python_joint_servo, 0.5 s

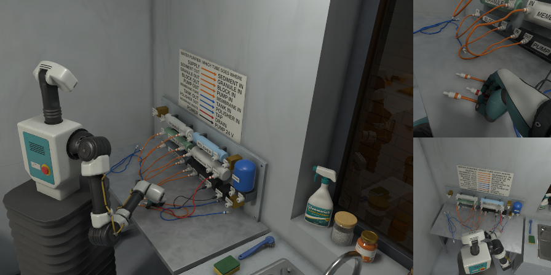R joints -19 17 122 35 -62 10, 342 -194 818, -4 42 -91, 100 8 0, 0, tips 19 35 106, 18 55 109, 7 43 72, -10 41 63, -21 39 57. Torso joints 397. Base. Camera -906 -1128 1970, 80 41 -44, 47 -88 5
arm.servo_j([-0.333, 0.293, 2.127, 0.615, -1.078, 0.167])
arm.gripper.move(0.000)
arm.move_thumb(0.019, 0.035, 0.106)
arm.move_index(0.018, 0.055, 0.109)
arm.move_middle(0.007, 0.043, 0.072)
arm.move_ring(-0.010, 0.041, 0.063)
arm.move_little(-0.021, 0.039, 0.057)
torso.move(0.397)
base.move(0.000, 0.000, 0.000)

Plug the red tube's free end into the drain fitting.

arm.servo_j([-0.336, 0.324, 2.202, 0.613, -1.125, 0.229])
arm.move_thumb(0.019, 0.046, 0.100)
arm.move_index(0.022, 0.043, 0.101)
arm.move_middle(0.007, 0.044, 0.066)
arm.move_ring(-0.010, 0.041, 0.058)
arm.move_little(-0.021, 0.040, 0.053)
